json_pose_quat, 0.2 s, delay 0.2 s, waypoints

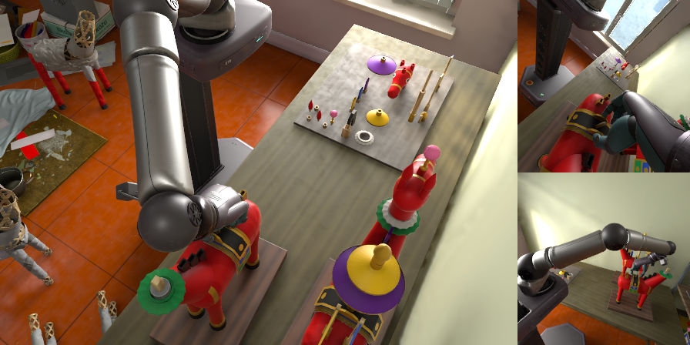R 445 -388 993, 0 -1 -100, -20 98 -1, 21, tips 15 21 124, 15 71 125, 7 43 71, -10 41 63, -21 39 58. Base. Camera 734 -622 1672, -37 45 -81, 77 63 0
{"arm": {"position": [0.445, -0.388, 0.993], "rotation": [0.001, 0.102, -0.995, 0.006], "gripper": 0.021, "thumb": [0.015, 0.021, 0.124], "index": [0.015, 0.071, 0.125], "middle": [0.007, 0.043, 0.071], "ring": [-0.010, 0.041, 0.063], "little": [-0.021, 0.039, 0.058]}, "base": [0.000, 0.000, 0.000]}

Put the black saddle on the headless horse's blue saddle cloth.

{"arm": {"rotation": [-0.003, 0.102, -0.995, 0.005], "gripper": 0.033, "thumb": [0.015, 0.013, 0.124], "index": [0.015, 0.080, 0.125], "middle": [0.007, 0.043, 0.073], "ring": [-0.010, 0.041, 0.065]}}
